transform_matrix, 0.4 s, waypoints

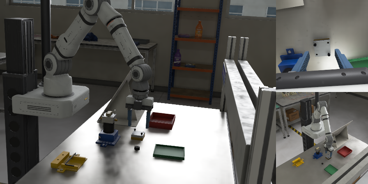R 534 -237 863, 0 0 -100, 100 -3 0, 66. Base. Camera 761 -1538 1349, -17 95 -25, 98 19 5
matrix: 0.033 0.999 0.003 0.534 0.999 -0.033 -0.002 -0.237 -0.001 0.003 -1.000 0.863; gripper: 0.066
base: 0.000 0.000 0.000

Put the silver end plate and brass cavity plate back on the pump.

matrix: 0.028 1.000 0.004 0.535 1.000 -0.028 0.001 -0.236 0.001 0.004 -1.000 0.816
